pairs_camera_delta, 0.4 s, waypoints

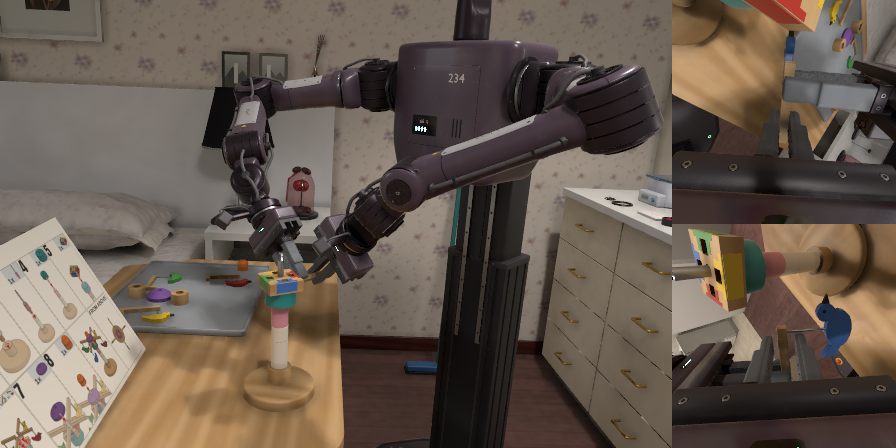R -72 96 979, 45 83 -32, -51 53 67, 23. L -35 93 999, -50 54 68, -46 -83 31, 9. Base. Camera 520, 4 -97 -25

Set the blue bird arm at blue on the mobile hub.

R: position x=-25 y=-33 z=+17 rotation rx=+1.3 ry=+0.5 rz=+0.8 | L: position x=+0 y=-1 z=-1 rotation rx=-0.9 ry=+1.3 rz=+1.0 grip=-9 | base forward=+0 left=+0 turn_left=+0.0
